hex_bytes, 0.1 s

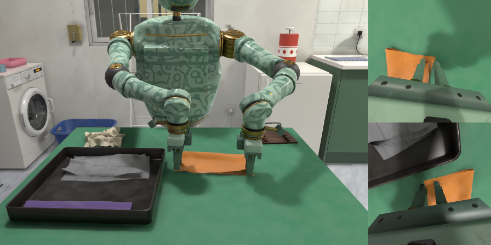R -23 457 822, -1 100 6, 13 -5 99, 23. L 204 457 788, 1 99 11, -13 11 -99, 23. Base. Camera 479, 0 36 93, 100 1 0

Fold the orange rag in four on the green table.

8037E07F88177F4801CB27FF81F7FE7F67FE801CA1800800800
